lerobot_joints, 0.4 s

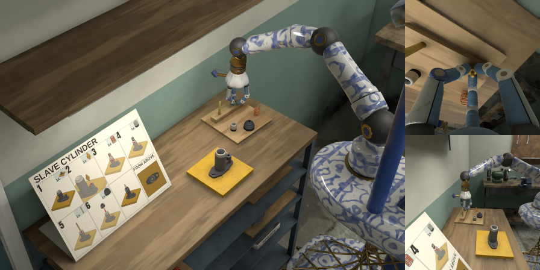R joints 18 58 40 69 143 -64 -67, 645 34 47, 1 1 -100, 0 -100 -1, 8, tips 0 -12 146, 10 6 146, -10 6 146. Torso joints 538. Camera -471 1300 1381, 53 -52 -67, -70 -72 0
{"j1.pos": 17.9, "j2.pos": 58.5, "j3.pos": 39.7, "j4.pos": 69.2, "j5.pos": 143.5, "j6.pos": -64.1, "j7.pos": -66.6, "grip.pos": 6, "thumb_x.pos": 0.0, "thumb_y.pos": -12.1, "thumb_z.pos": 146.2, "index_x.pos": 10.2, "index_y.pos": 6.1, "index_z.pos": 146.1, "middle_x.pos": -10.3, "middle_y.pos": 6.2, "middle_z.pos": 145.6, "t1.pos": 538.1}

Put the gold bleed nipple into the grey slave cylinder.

{"j1.pos": 17.8, "j2.pos": 51.6, "j3.pos": 42.2, "j4.pos": 73.0, "j5.pos": 145.8, "j6.pos": -67.3, "j7.pos": -62.2, "grip.pos": 0, "thumb_x.pos": 0.0, "thumb_y.pos": 4.1, "thumb_z.pos": 137.6, "index_x.pos": -7.6, "index_y.pos": -4.4, "index_z.pos": 133.8, "middle_x.pos": 7.5, "middle_y.pos": -4.6, "middle_z.pos": 133.0, "t1.pos": 538.1}
